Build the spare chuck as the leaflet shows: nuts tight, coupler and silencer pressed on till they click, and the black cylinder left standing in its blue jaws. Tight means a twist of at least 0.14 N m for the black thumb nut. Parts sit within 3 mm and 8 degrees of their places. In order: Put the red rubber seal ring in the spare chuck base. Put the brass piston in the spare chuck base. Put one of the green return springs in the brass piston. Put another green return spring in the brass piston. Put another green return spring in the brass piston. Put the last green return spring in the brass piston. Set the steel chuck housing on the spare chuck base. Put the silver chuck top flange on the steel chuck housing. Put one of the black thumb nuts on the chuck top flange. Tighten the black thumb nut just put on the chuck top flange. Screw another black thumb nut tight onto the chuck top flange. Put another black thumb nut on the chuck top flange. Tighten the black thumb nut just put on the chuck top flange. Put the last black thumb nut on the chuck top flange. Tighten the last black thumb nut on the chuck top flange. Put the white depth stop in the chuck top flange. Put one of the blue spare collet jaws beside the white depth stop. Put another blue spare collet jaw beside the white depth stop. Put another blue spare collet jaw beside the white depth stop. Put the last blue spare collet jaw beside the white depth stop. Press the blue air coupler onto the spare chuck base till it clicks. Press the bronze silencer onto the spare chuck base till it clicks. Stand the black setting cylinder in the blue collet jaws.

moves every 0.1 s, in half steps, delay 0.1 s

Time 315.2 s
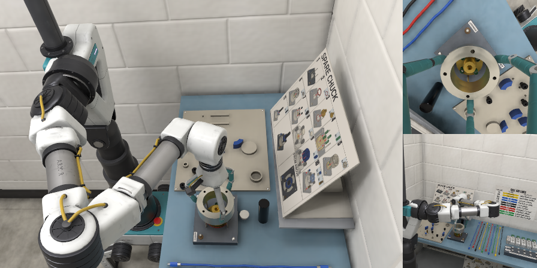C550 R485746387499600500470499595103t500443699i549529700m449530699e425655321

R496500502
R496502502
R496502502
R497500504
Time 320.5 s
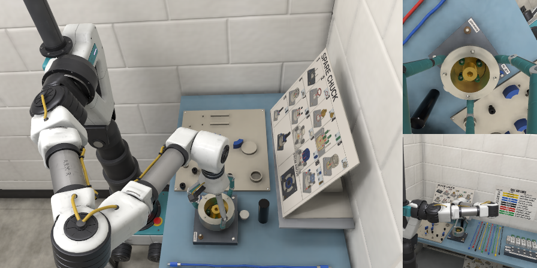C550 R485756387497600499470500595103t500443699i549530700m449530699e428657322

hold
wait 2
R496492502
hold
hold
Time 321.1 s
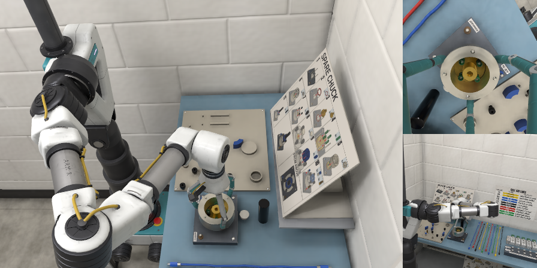C550 R485756387497600499469500595103t500443699i549530700m449530699e429657322

R497492504
hold
R498490501
R496488502
hold
R497488506
R498486505
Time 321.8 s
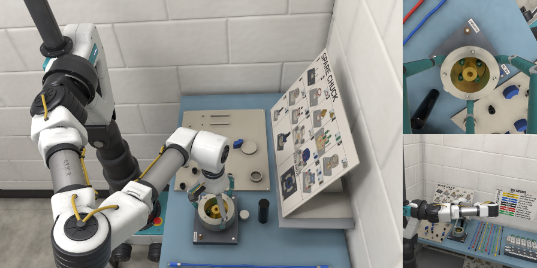C550 R485756387497600499469500595103t500443699i549530700m449530699e428658322

R498490505
R497492504
hold
R498492505
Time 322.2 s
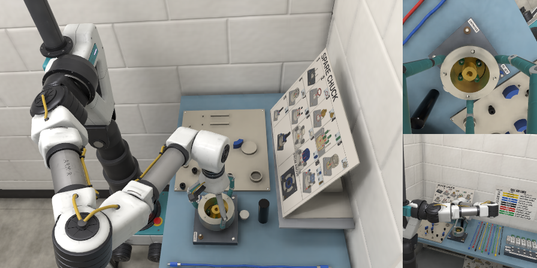C550 R485756387497600499470500595103t500443699i549530700m449530699e429657322

hold
R500488504
R501488502
R501488502
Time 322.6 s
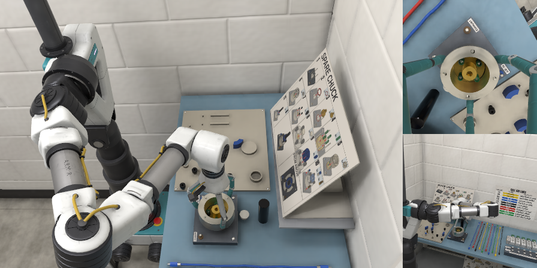C550 R485756387497600499470500595103t500443699i549530700m449530699e429657322

R501486502
R500486500
R500490500
R501490502
R499492503
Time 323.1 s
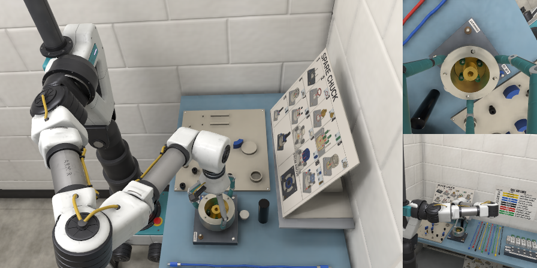C550 R485756387497600499470500595103t500444699i549530700m449530699e429657322

R499494503
R497496504
Ri449468487
R497494504498500501500
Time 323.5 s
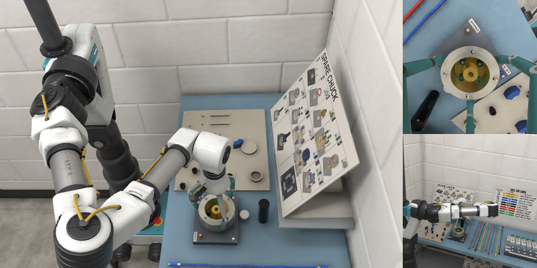C550 R485757387496600499470500595103t500444699i549530700m449530700e429658323

R497494504499500503500
R497496504
R497496504500500504500
R496496502
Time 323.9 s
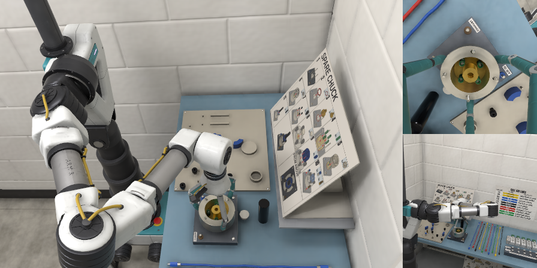C550 R485758387495600499470500595103t500443699i549530700m449530700e430658323

R496496502
R496496502
R496496502500502500500
R496494502502502499500
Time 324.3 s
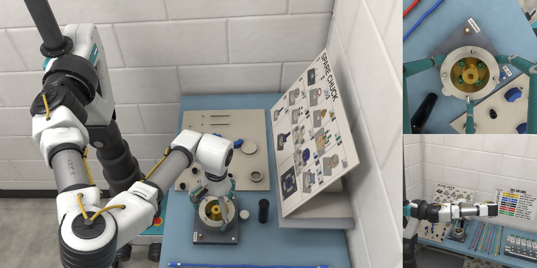C550 R485759387494600499470499595103t500443699i549530700m449530699e430658323

R496496502
R496496502504500498500
R496494502503498496500
R496492502502498495500
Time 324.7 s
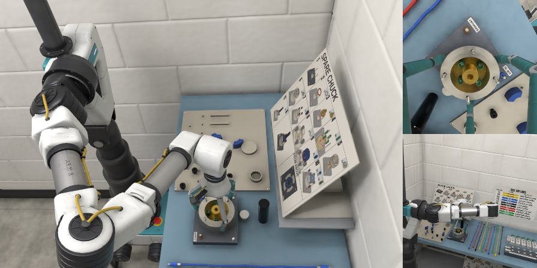C550 R485759387496600500470499596103t500443699i549529700m449530699e429659322

R496492502500498491500
R496492505500500491500
R496492505498500492500
R497490504498500492500
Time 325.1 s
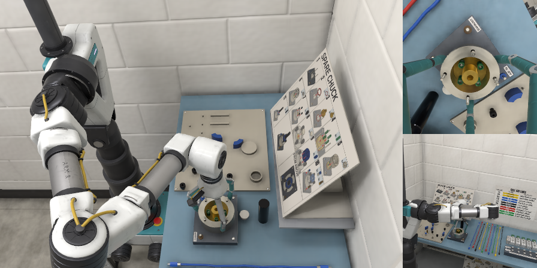C550 R485760387501600501470500595103t500443699i549529700m449530700e426660321

R497488504497500495500
R497490504497500499500
R499492503497500504500
R501494502499500507500
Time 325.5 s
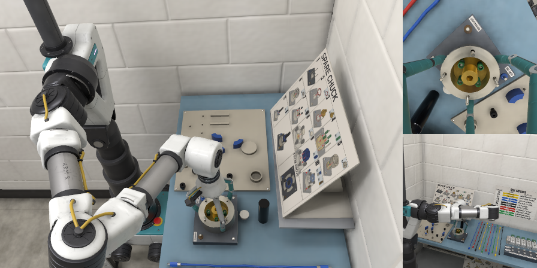C550 R485760387503600499470501595103t500443699i549530700m449530700e426661321

R501494502500500509500
R499494503500500509500
R499494503501500511500
R499494503503500510500
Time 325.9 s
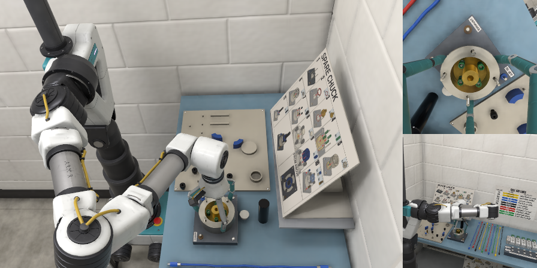C550 R485760387498600500470500595103t500443699i549530700m449530699e428660322

R498496501506502506500
R496496500505502497500
R498488501500500500500
hold
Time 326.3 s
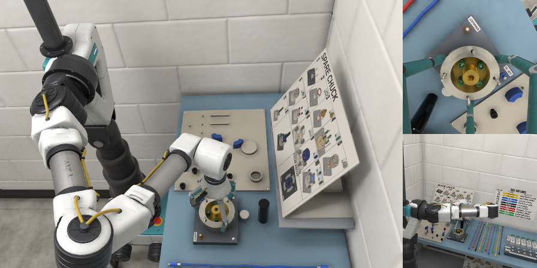C550 R485760387496600502471497596103t500444699i549530700m450530699e428660322

hold
R500488504
hold
Rt500538494i451470487m549470489
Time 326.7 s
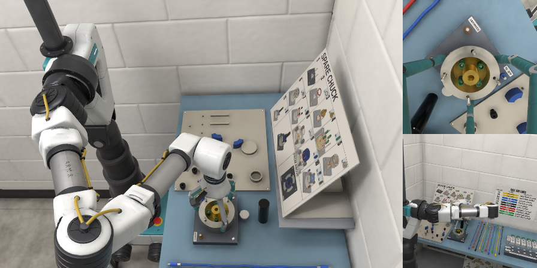C550 R485760387496600501470498595103t500444699i549530700m449530699e428660322

R499498503t500518499i476485497m524485498
Rt500499500i500501500m499500500
Ri501500500m499501500
Rt500499500i501501500m499501500
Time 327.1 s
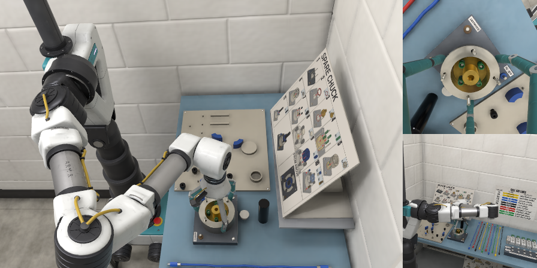C550 R485760387496600501470498595106t500442699i551531700m448531700e428660322

Rt500499500i501501500m499501500
Rt500497500i501501500m497501500
Rt500490500i507504500m493503500
Rt500490501i509504500m492503500
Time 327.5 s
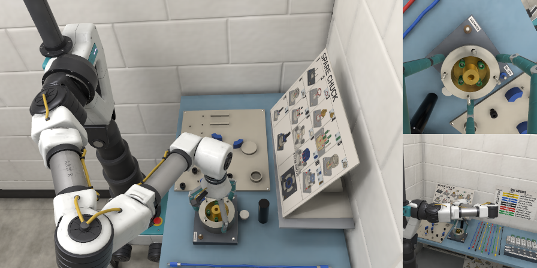C550 R485760387496600501470497595112t500439699i553532700m446533700e429660322

Ri505502500m496502500
Rm499500500
hold
Rt500501500
R497486504
R497472504
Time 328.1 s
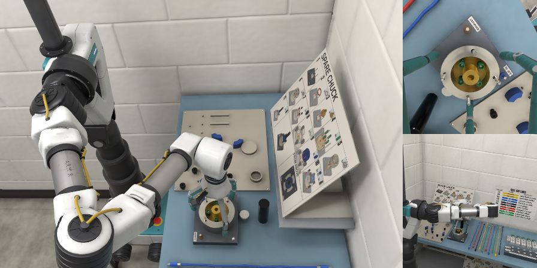C550 R485760387495600501470497595126t500430700i560535700m440535700e429660322

R502446508500502500500
R505422513500504500500
R512398523499508498500
R518382533497512499500e515452510
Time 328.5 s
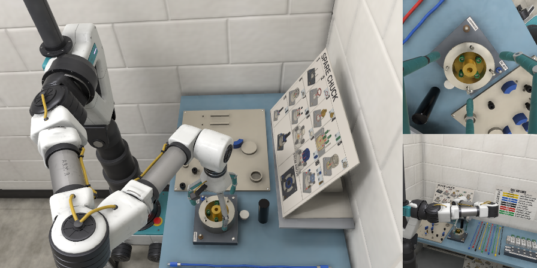C550 R486751388496600502471497596126t500431700i560535700m440535700e428658322

R523372542498514501500e526442518
R524370548498516501500e530436522
R520374557500518500500
R515380569500520500500
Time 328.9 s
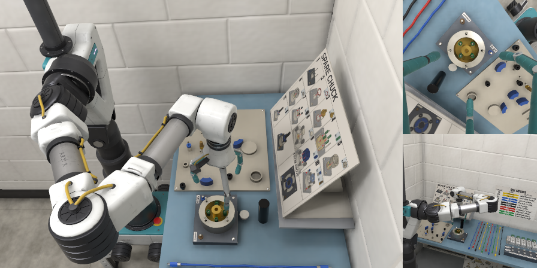C550 R490730395496600501480498598126t500431700i560535700m440535700e432649325

R501400590500522500500
R490424610498524501500e557438551
R477452624498526501500e562440560
R467472632500526500500e564444568
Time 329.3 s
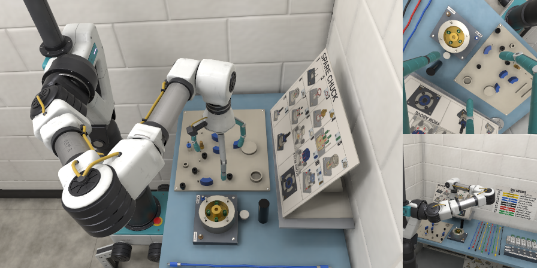C550 R490714410497600501493499600126t500431700i560535700m440535700e440638332

R469488635500526500500
R477494638502526499500
R499498637502526499500
R524496635501528497500e575468605
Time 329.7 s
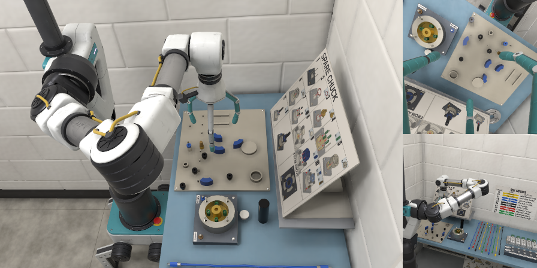C550 R486712432497600501508500600126t500431700i560535700m440535700e453629346

R547498629499528498500e574476610
R568496620501528497500e564482609
R583496607502528499500e558496603
R597494595502530499500e550502596
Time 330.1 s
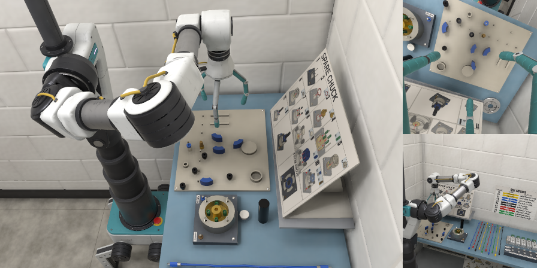C550 R495712453498600500524500597126t500431700i560535700m440535700e467624365

R605494588501530497500e547508595
R609494584501528497500e544514597
R610494581500528496500e538516600
R612496580501528497500e535522602
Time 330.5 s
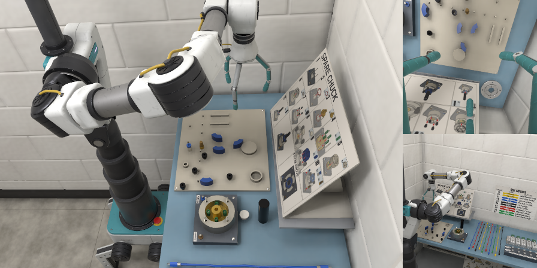C550 R513711468498600501540500591126t500431700i560535700m440535700e475624383

R612498580501528497500e532526608
R613502577501526497500e530534614
R609516575500524496500e526542618
R605536572500524496500
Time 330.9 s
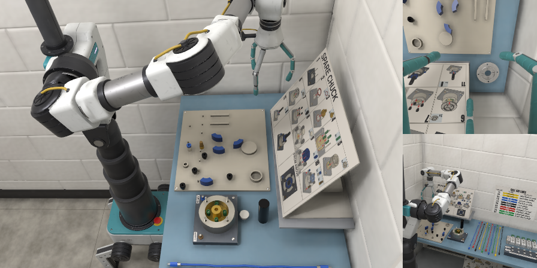C550 R532711481498600501555500584126t500431700i560535700m440535700e481628402

R591564567500524496500
R574588560500524496500
R556608552500522496500
R540620544500520496500e504588578
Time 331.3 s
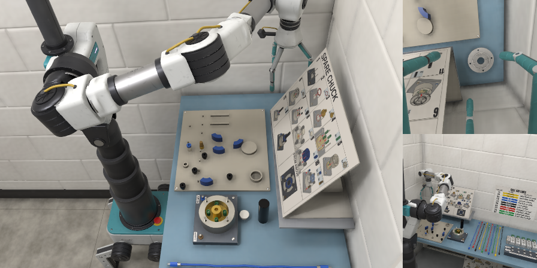C550 R548723492499600501566500575126t500431700i560535700m440535700e485639422

R529626537500518496500e499586569
R523628531501516497500e495586562
R518620524501514497500
R513612520501512497500
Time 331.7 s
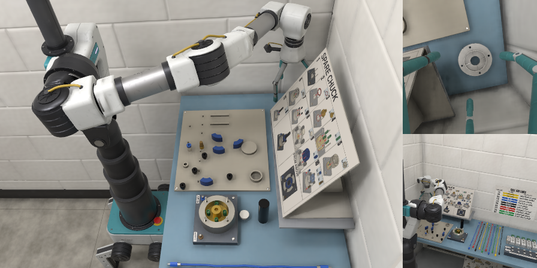C550 R553744498500600501573499568126t500431700i560535700m440535700e485654435

R507590517501508497500
R500570509
R497542504
R496520502
